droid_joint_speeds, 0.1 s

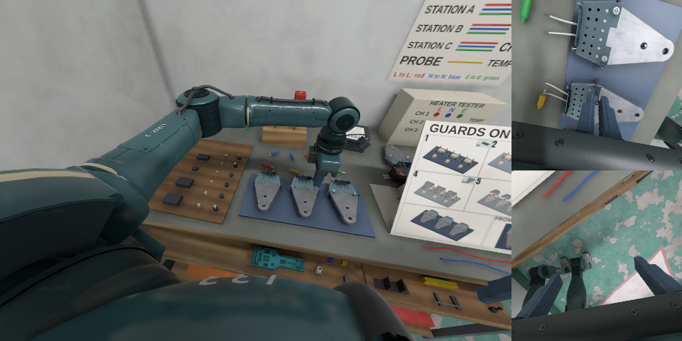R joints 66 77 -59 127 90 -100 48, 346 -320 109, 0 0 -100, 0 -100 0, 110. L joints 90 20 -91 83 89 -89 -7, 501 53 78, 1 0 -100, -95 -33 -1, 8. Torso joints 368. Base. Head 29 43. Camera 102 40 451, 64 36 -68, 49 -87 0

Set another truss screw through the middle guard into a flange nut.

[0.01, 0.00, 0.01, 0.00, 0.01, -0.01, -0.01, 0.00, 0.10, -0.03, -0.15, -0.03, 0.11, 0.11, 0.00, 1.00, -0.004, 0.000, 0.000, 0.00, 0.00, 0.00]
